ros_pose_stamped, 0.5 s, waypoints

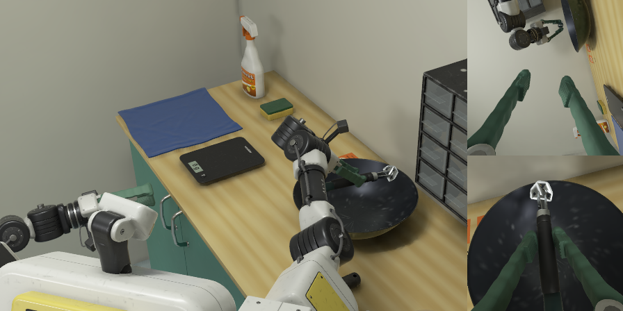R 895 -263 143, 45 -54 -71, -77 -64 0, 23. L 618 192 203, 58 -81 6, 44 25 -86, 45. Camera -717 -575 1310, 77 31 -55, 33 -94 -7
right_pose: {position: {x: 0.8954, y: -0.2628, z: 0.1433}, orientation: {x: 0.837, y: -0.392, z: 0.346, w: 0.161}}
right_gripper: {position: 0.0225}
left_pose: {position: {x: 0.6178, y: 0.1921, z: 0.2028}, orientation: {x: -0.031, y: 0.685, z: -0.613, w: 0.393}}
left_gripper: {position: 0.0455}

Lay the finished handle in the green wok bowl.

right_pose: {position: {x: 0.8995, y: -0.2648, z: 0.0664}, orientation: {x: 0.839, y: -0.388, z: 0.347, w: 0.161}}
right_gripper: {position: 0.0001}
left_pose: {position: {x: 0.6180, y: 0.1922, z: 0.2026}, orientation: {x: -0.032, y: 0.685, z: -0.613, w: 0.393}}
